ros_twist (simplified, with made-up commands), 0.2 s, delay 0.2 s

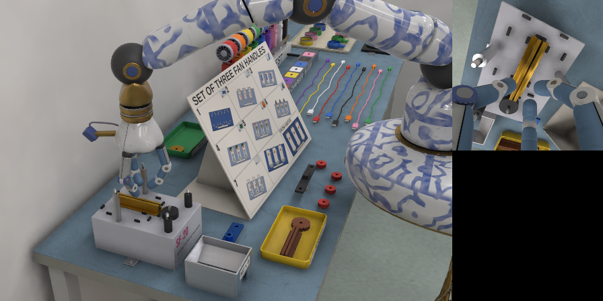R 574 337 132, 0 -1 -100, -9 -100 1, 22, tips 0 -24 146, 15 8 145, -11 10 143. Base. Camera 71 1105 714, 34 -80 -49, -92 -39 0

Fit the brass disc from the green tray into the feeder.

twist: {linear: {x: 0.077, y: -0.105, z: 0.089}, angular: {x: 0.00, y: 0.00, z: 0.37}}
gripper: {position: 0.047}
thumb: {thumb_x: 0.000, thumb_y: 0.000, thumb_z: 0.000}
index: {index_x: 0.000, index_y: 0.000, index_z: 0.000}
middle: {middle_x: -0.003, middle_y: 0.000, middle_z: 0.005}
cmd_vel: {linear: {x: 0.000, y: 0.000}, angular: {z: 0.00}}
